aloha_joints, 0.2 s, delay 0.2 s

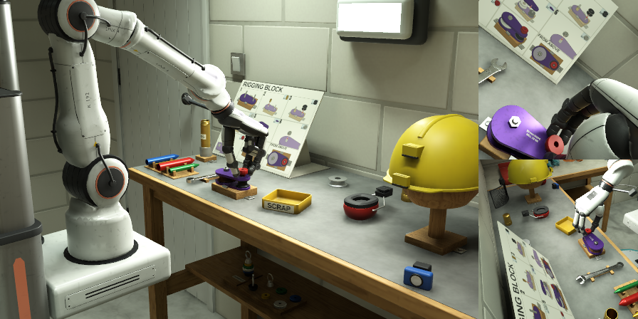R joints -3 -12 133 -17 26 7, 532 28 82, -1 -1 -100, 100 -5 0, 21, tips 21 46 176, 34 88 178, 9 87 177, -14 62 79, -31 59 72. Torso joints 457. Base. Camera -512 -1127 533, 64 72 -26, 74 -67 -1
[-0.049, -0.204, 2.316, -0.300, 0.460, 0.125, 0.15, 0.021, 0.046, 0.176, 0.034, 0.088, 0.178, 0.009, 0.087, 0.177, -0.014, 0.062, 0.079, -0.031, 0.059, 0.072, 0.457, 0.000, 0.000, 0.000]

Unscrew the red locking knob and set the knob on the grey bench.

[0.057, -0.183, 2.297, 0.249, 0.494, -0.674, 0.04, 0.022, 0.062, 0.171, 0.033, 0.078, 0.175, 0.009, 0.079, 0.174, -0.014, 0.062, 0.079, -0.030, 0.059, 0.072, 0.457, 0.000, 0.000, 0.000]
